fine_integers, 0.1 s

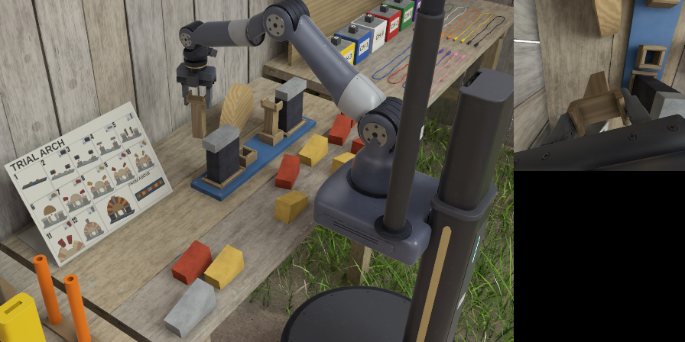R 682 4 211, 0 0 -100, -93 -36 0, 62. Base. Camera -467 1276 1197, 47 -65 -59, -81 -59 1
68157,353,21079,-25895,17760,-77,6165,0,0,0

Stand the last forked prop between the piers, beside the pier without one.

63422,-2156,21710,-24667,19581,-26,5266,-9,2,2
